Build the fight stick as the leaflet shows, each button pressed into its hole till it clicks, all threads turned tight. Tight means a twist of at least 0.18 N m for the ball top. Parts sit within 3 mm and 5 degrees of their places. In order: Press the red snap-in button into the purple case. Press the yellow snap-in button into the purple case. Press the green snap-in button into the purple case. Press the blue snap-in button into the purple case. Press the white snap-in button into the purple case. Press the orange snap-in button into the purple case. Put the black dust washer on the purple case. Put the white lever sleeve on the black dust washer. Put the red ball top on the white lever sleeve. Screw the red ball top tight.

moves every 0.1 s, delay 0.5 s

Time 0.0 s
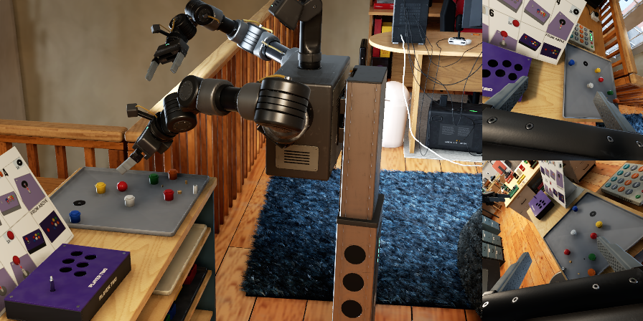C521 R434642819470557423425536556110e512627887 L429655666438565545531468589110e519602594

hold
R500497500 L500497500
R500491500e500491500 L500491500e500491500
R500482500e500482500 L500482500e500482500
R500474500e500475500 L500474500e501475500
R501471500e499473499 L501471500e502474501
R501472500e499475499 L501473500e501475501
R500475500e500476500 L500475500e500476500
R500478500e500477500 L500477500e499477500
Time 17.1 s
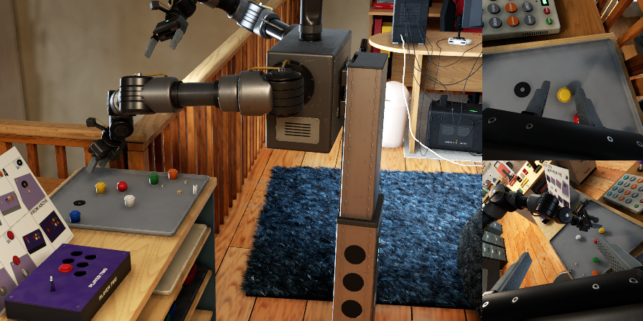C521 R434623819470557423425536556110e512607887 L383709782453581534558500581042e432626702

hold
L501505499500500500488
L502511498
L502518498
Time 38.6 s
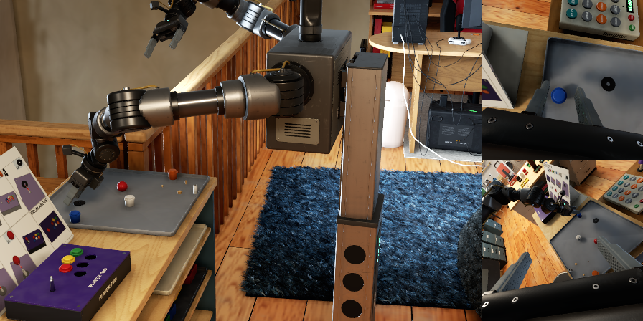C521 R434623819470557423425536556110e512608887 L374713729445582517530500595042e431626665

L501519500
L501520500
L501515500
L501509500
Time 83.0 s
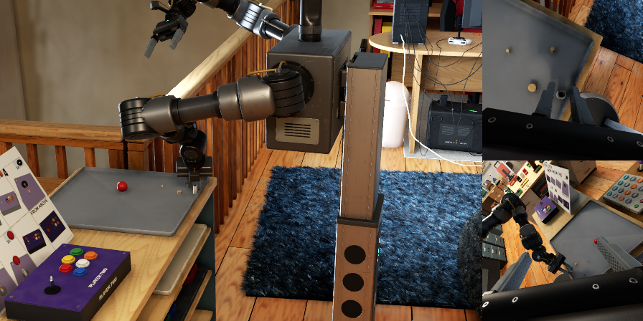C521 R433623819470557423425536556110e512608887 L462724782497583555600501504026e433640694

hold
hold
L501493500
L500485499
L497470497e495472499
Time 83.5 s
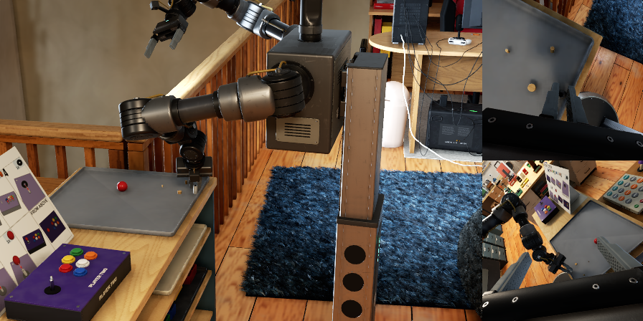C521 R433623819470557423425536556110e512608887 L462725782498583555600500504013e433640694

L493459493e494462494
L485454484500497500500e493458482
L477459475500494500500e494461471
L467468466500488500500
L462477460500484499500
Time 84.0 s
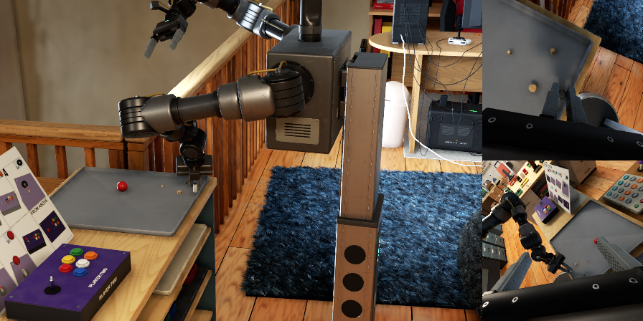C521 R433623819470557423425536556110e512608887 L462722782497583555600500504013e432638694

L458486456500482499500
L457492454500482500500
L459497452499484500500e507494451
L462498449499485500500e510494450
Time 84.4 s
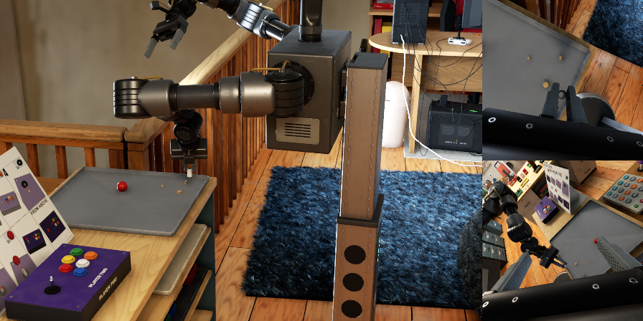C521 R434623819470557423425536556110e512608887 L457706776495583555600501508013e430624688

L465498446500487500500e513495447
L468499445500487501500
L471498444500487501500
L473498443500486500500
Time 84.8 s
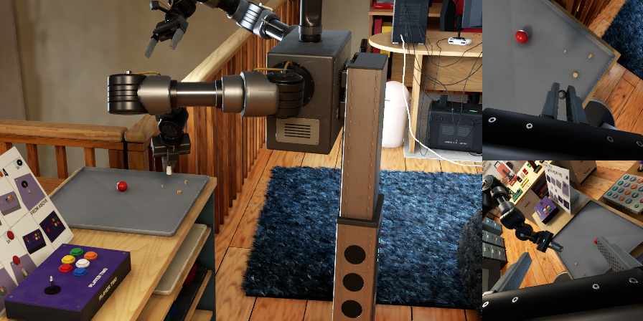C521 R433623819470557423425536556110e512608887 L441699760484583553595500530013e430617669

L476498444500484500500
L477499444500481500500e522497461
L478499443499480500500
L478498441499480500500
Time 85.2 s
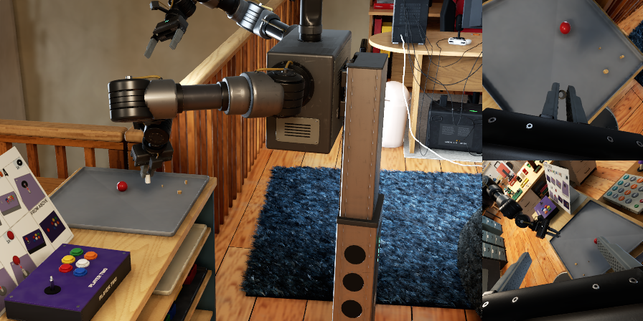C521 R433623819470557423425536556110e512608887 L427699740474583549588500547013e435615649

L479498438500480500500
L480498437500480500500
L482498437500480500500
L483498438500481500500e528498473
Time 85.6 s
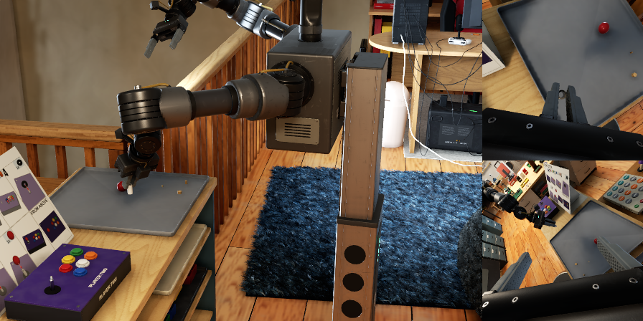C521 R434623819470557423425536556110e512608887 L417698718465583542576500564013e444616631

L483498438499482500500
L483498438499483500500
L484498437499483500500
L485498436500483501500
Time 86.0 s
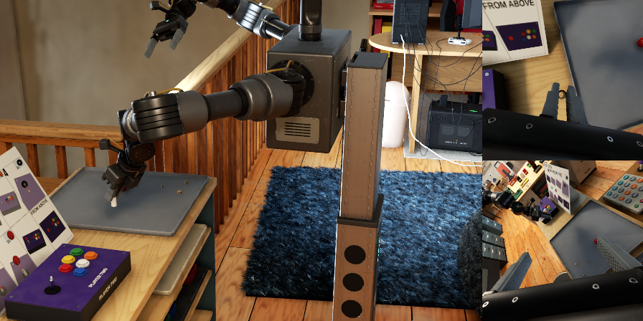C521 R433623819470557423425536556110e512607887 L409697695455584531557500582013e455616616

L485498436500483501500
L485498437500483500500
L485498438499483500500
L485498437499482500500
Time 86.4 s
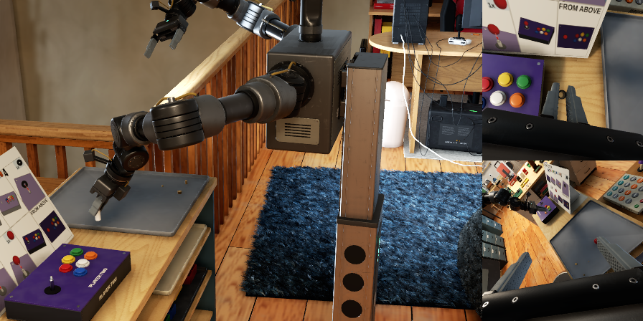C521 R434623819470557423425536556110e512608887 L402697671449584520535500594013e466616606

L485499438500482500500
L486500438500482500500e504498499
L488503444499484500500
L490505454499487501500
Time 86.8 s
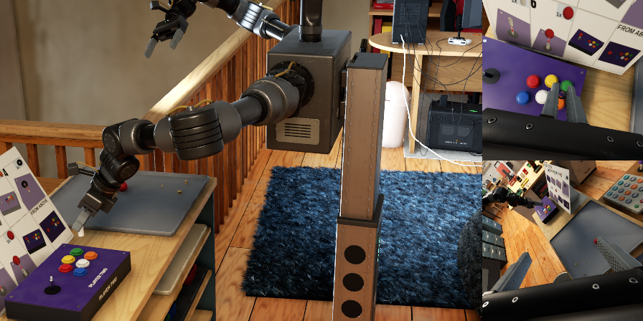C521 R434623818470557423425536556110e512608887 L396696646445583508514499599013e476618599

L493510472
L497513486500497500500
L499510496
hold
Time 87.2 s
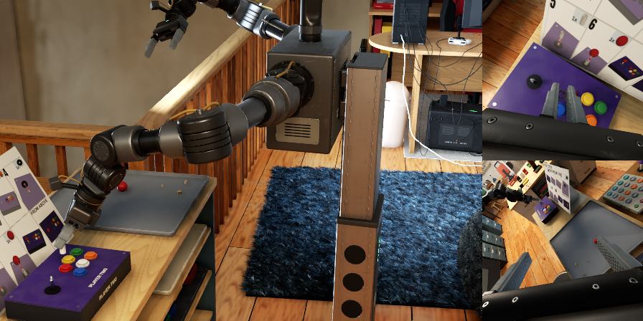C521 R434623819470557423425536556110e512608887 L390696622446584495490499599013e480619597

hold
hold
hold
L500503501
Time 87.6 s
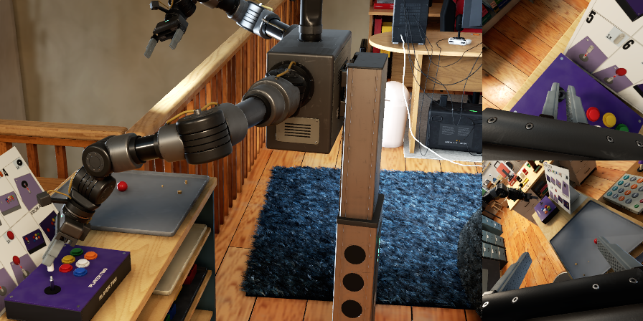C521 R433623819470557423425536556110e512608887 L387699609446584488478500598013e479619598

L500507501
L500510500
L500510500
L500509500
L501508500
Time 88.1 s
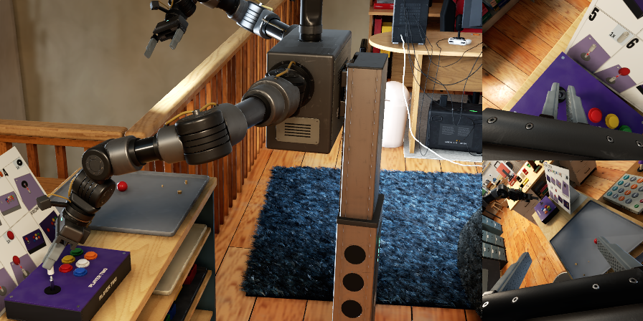C521 R434623819470557423425536556110e512608887 L387700609446584488478500598013e479619598

L500505500
hold
hold
hold
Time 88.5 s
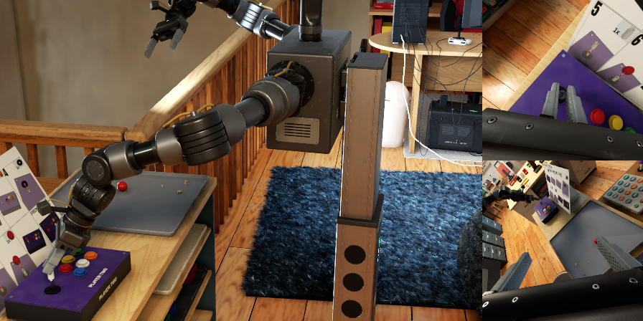C521 R433623819470557423425536556110e512608887 L387704609447584488478500598013e478620598

L501504500
L501508500
L500512500
L500513500
L500512500
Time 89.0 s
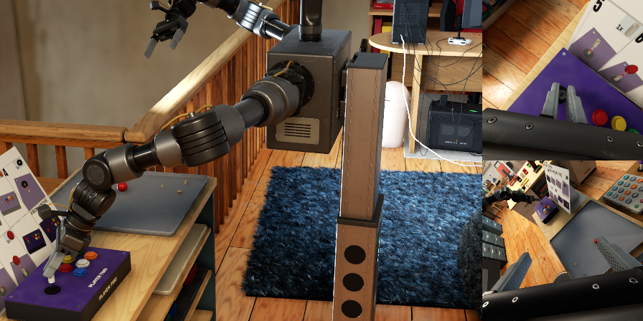C521 R434623819470557423425536556110e512608887 L387706609446584488478500598013e477621599

L500510500
L500505501
hold
hold
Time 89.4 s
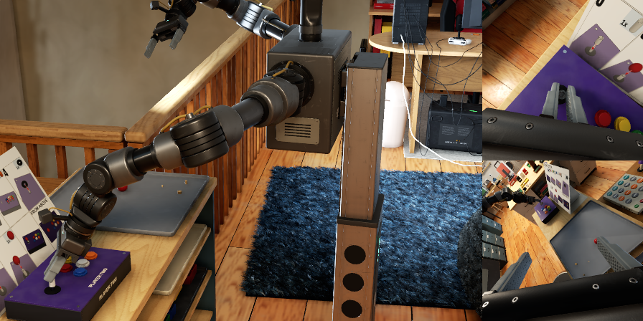C521 R434623819470557423425536556110e512608887 L387709609446584488478500598013e477621599

hold
hold
L500503500
L500501500500500499513
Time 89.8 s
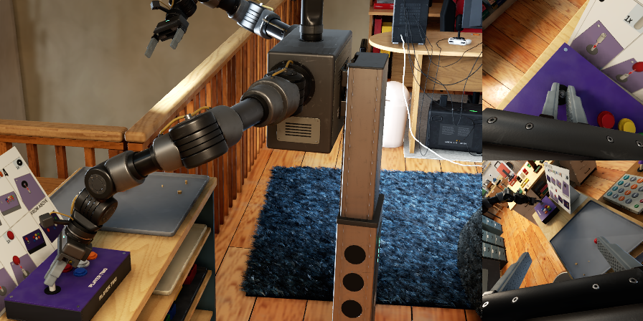C521 R434623819469557423425536556110e512608887 L387711609446583488478500598013e476622600

L500500500
hold
hold
L500498500
L500493500
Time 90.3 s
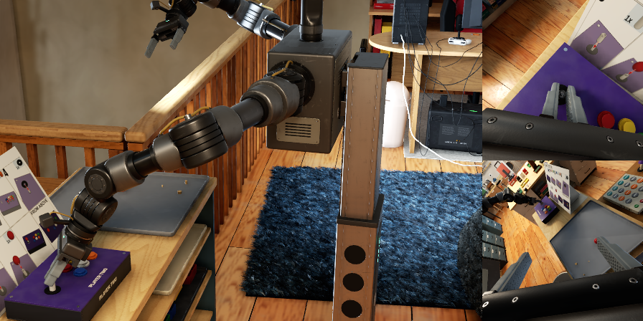C521 R434623819470557423425536556110e512608887 L387711609446583488478500598013e476622600

L500486502
L500479512
L499475525500501501500
L498481543500506501500
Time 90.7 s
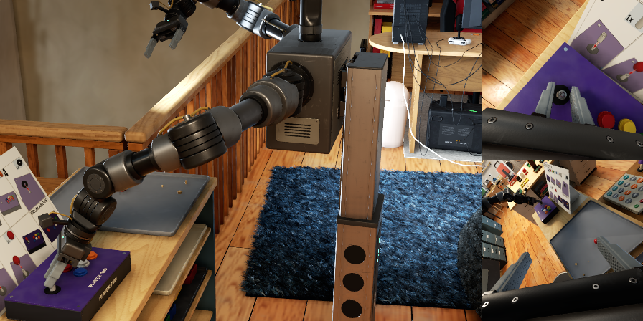C521 R433623819470557423425536556110e512608887 L387711609447584488478500598026e475622600

L497490555500511500528e485494509
L497498563500515500500e479494512
L497501565500515500500
L497502565500514500500
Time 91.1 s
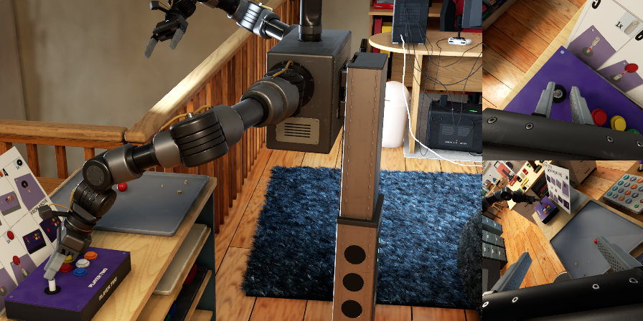C521 R433623818470557423425536556110e512608887 L387705612446584488478500598026e477621599

L497501565501513500500
L498502565501513500500
L499502565501513500500e470497525
L499502565500512501500e470497529
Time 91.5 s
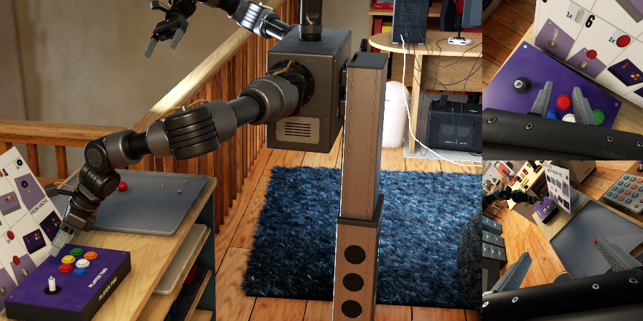C521 R434623819470557423425536556110e512607887 L386702633445583496493500600040e472619602

L500502565500512501500e471497531
L501503565500513500500e472499533
L502501564501513500500e473499533
L504502564501513500500
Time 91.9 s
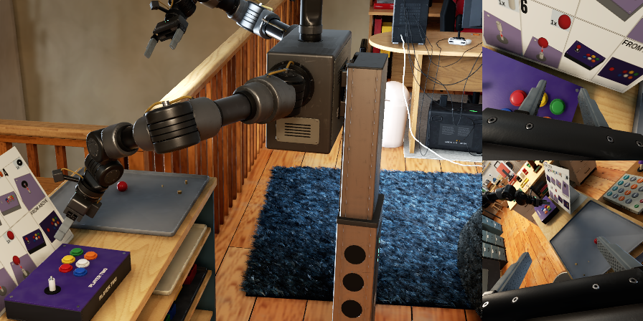C521 R434623819470557423425536556110e512608887 L385703658445583506510500599054e462618609

L505502565500512501500
L506502564500512501500
L507502564500512500500
L508502564501513500500e479500542
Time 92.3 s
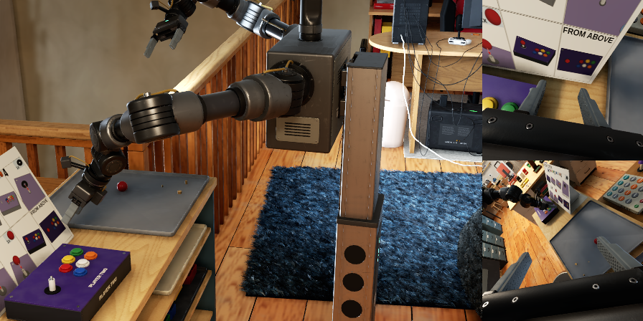C521 R433623819470557423425536556110e512607887 L385703683446583515527500596054e451617621

L509502565501513500500
L509501564500513501500
L511502563500512500500
L512502563500512500500
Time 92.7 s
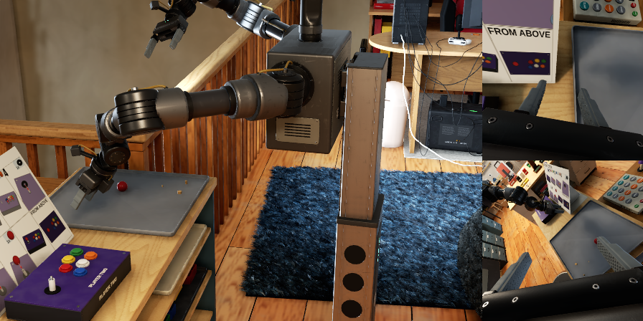C521 R433623819470557423425536556110e512608887 L387704708448582524542500591054e441618636

L513502562501512500500
L513502563501513501500e493503547
L513501563501513501500
L513501563500513501500
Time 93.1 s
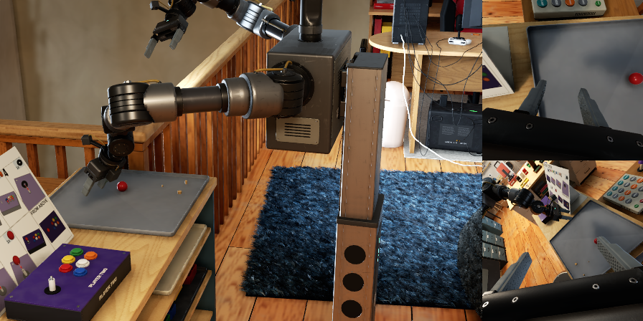C521 R434623819470557423425536556110e512608887 L391705733453582532557500582054e434618653

L513503562500512500500
L512507558500511500500
L511511550500510501500
L507514532
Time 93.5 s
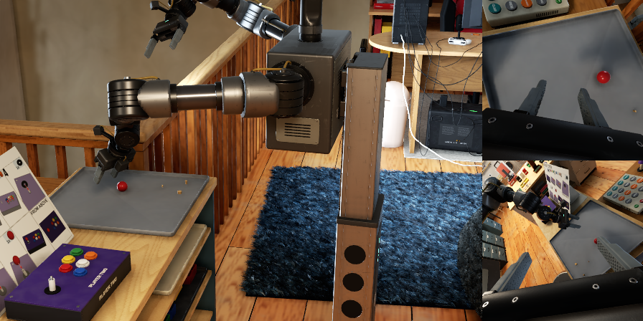C521 R433623819470557423425536556110e512608887 L396706757459582540570500572054e430621671

L503514515501503500500
L501510503
L500504499
hold
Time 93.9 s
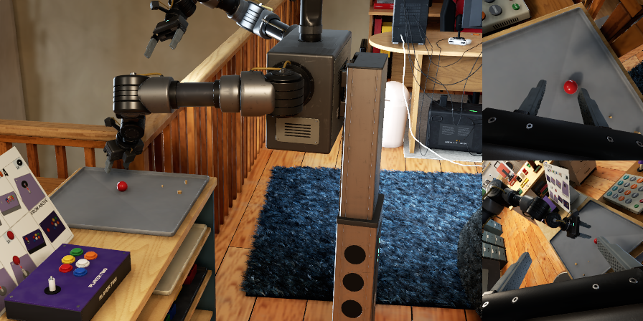C521 R434623819470557423425536556110e512608887 L400708780466582546580500560054e430623690

hold
hold
L500505500500500500492
L500510499
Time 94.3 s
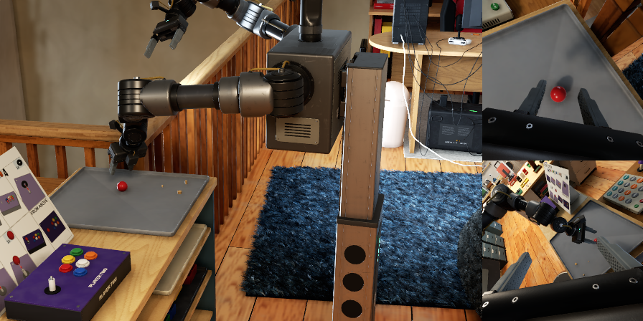C521 R433623819470557423425536556110e512608887 L402713787468582548583500556054e431628698

L500520499
L500527499
L500529499
L500525500
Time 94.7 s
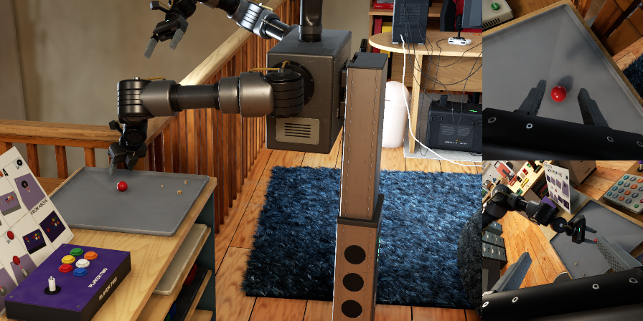C521 R434623819470557423425536556110e512608887 L402713786468581548583500556054e431628697

L500517500e503510504
L501511500e502504503
hold
hold
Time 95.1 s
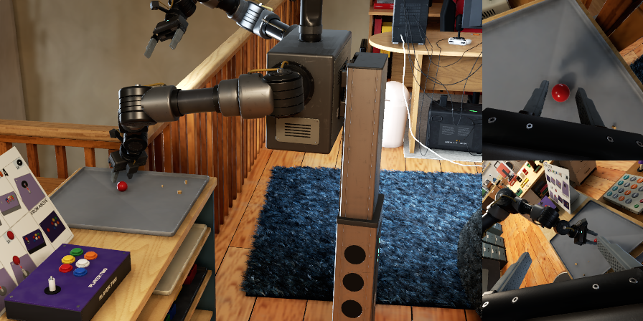C521 R434623819470557423425536556110e512608887 L402721786468582548583500556046e432633698

hold
L500500499500500500460
L500500500500500500460
L500500500500500501460
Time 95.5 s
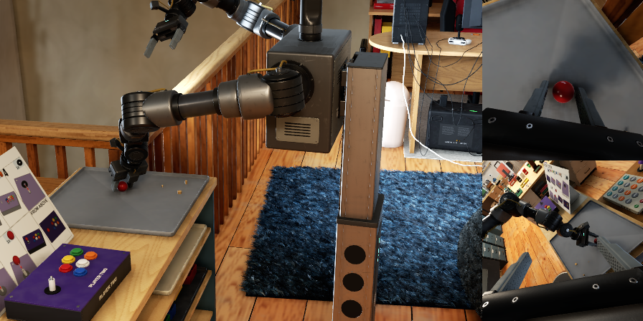C521 R433623819470557423425536556110e512607887 L402727786468581548583500556046e433637700

L500500500500500500464
hold
hold
hold
hold
